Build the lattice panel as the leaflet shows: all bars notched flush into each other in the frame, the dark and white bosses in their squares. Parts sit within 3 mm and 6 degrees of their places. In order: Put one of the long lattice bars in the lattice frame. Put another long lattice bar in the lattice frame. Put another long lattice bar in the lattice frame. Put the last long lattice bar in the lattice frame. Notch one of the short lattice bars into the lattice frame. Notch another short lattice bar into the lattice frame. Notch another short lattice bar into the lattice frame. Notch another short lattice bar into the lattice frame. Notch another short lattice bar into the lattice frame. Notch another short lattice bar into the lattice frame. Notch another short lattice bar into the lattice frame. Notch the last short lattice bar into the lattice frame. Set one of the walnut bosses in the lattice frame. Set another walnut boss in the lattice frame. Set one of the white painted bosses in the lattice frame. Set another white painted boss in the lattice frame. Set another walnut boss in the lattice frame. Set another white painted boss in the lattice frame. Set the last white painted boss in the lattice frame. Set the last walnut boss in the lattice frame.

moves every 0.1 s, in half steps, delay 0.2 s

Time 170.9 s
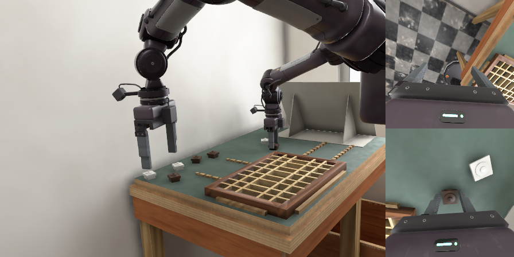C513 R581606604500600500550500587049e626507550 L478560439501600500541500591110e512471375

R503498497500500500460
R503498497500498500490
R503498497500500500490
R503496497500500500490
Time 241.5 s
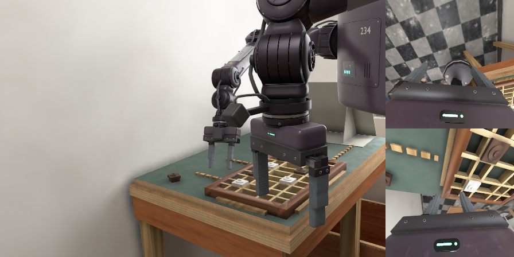C513 R514592507486593467592500462049e566497585 L531560368500600500458500591110e602472353

R448500538516468498500
R448500538515468499500
R448502540515468499500
R448502540515468501500
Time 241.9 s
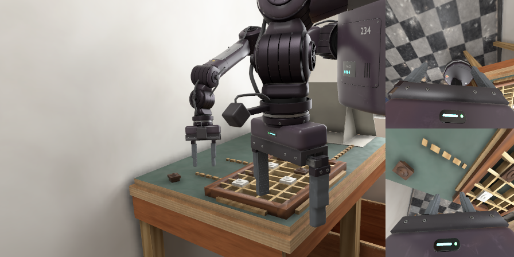C513 R502592516497597475599500486049e558494576 L531560368500600500458500591110e602472353

R448504540516466503500
R447506540516466503500
R448508538514468503500e468520441
R450512537514470503500e471530442
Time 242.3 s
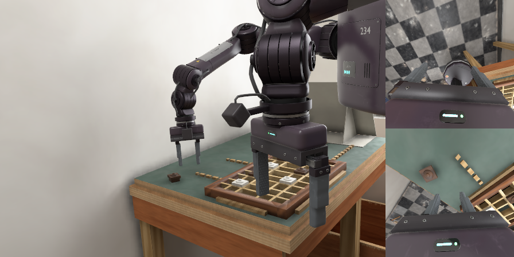C513 R490593524502599486599500512049e550492565 L531560368500600500458500591110e602472352

R458516532512474504500e477534447
R471516521510480505500e483530459
R488512513506488504500
R498504505
